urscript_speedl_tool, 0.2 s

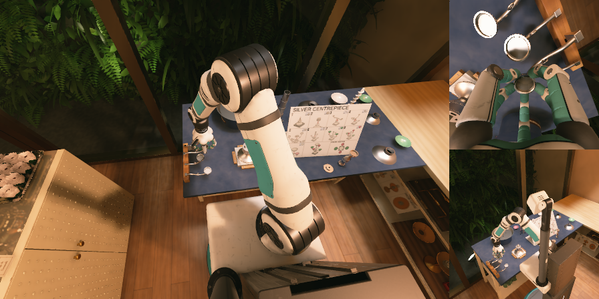R -103 774 496, 0 100 0, -13 1 99, 34, tips 0 -25 147, 25 -9 147, 16 21 146, -13 20 146, -22 -7 146. Base. Camera 896, 0 85 52, 100 0 0

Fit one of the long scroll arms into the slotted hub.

speedl(in_tool([-0.020, -0.004, -0.076, 0.00, 0.02, -0.59]), a=5)
rq_move(224)
set_thumb([0.000, 0.000, 0.000])
set_index([-0.004, 0.007, -0.003])
set_middle([0.000, 0.000, 0.000])
set_ring([0.000, 0.000, 0.000])
set_little([0.001, -0.008, 0.004])
set_base([0.000, 0.000, 0.00])
